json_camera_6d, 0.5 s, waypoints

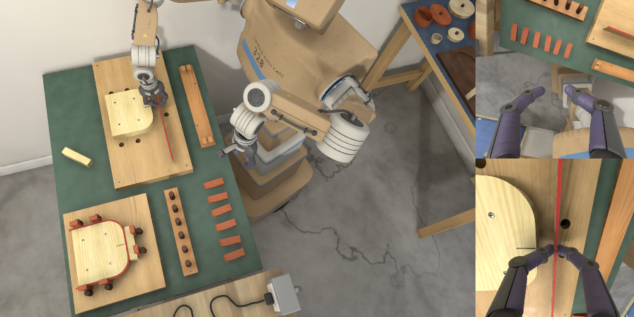R -316 -216 1432, 1 37 93, 96 -27 10, 0, tips 0 -7 145, 0 8 146. L 11 -3 1080, -6 38 92, -59 -76 28, 32, tips 0 25 146, 0 -24 147. Base. Camera 1327, 6 -38 -92
{"right": {"position": [-0.316, -0.216, 1.432], "rotation": [-0.289, -0.890, 0.352, 0.957, -0.270, 0.101], "gripper": 0.000, "thumb": [0.000, -0.007, 0.145], "index": [0.000, 0.008, 0.146]}, "left": {"position": [0.011, -0.003, 1.080], "rotation": [-0.806, 0.528, -0.270, -0.590, -0.759, 0.276], "gripper": 0.032, "thumb": [0.000, 0.025, 0.146], "index": [0.000, -0.024, 0.147]}, "base": [0.000, 0.000, 0.000]}

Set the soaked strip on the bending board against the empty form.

{"right": {"position": [-0.317, -0.212, 1.440], "rotation": [-0.279, -0.896, 0.345, 0.960, -0.256, 0.113], "gripper": 0.000, "thumb": [0.000, 0.016, 0.132], "index": [0.000, -0.025, 0.123]}, "left": {"position": [0.011, -0.003, 1.080], "rotation": [-0.806, 0.527, -0.270, -0.589, -0.759, 0.276], "gripper": 0.032, "thumb": [0.000, 0.025, 0.147], "index": [0.000, -0.024, 0.147]}, "base": [0.000, 0.000, 0.000]}
